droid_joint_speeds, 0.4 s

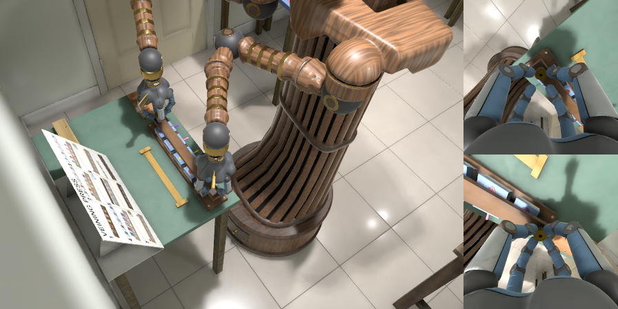R joints 55 99 -109 130 85 -70 171, 515 -226 88, 0 0 -100, -11 -99 0, 23, tips 0 -23 179, 21 0 178, 0 20 178, -21 -1 179. L joints -75 80 96 136 -79 -94 133, 472 167 113, 0 0 -100, 97 24 0, 40, tips 0 30 179, 29 0 179, 0 -29 179, -29 0 179. Torso joints 285. Camera 831 803 1383, -31 -47 -83, -88 48 6

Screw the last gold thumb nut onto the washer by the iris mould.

[0.00, 0.00, 0.00, 0.00, 0.00, 0.00, 0.00, 0.96, 0.000, 0.000, 0.000, 0.000, 0.000, 0.000, 0.000, 0.000, 0.000, 0.000, 0.000, 0.000, 0.01, 0.00, 0.00, -0.01, 0.00, 0.00, 0.01, 0.80, 0.000, 0.000, 0.000, 0.000, 0.000, 0.000, 0.000, 0.000, 0.000, 0.000, 0.000, 0.000, 0.000]
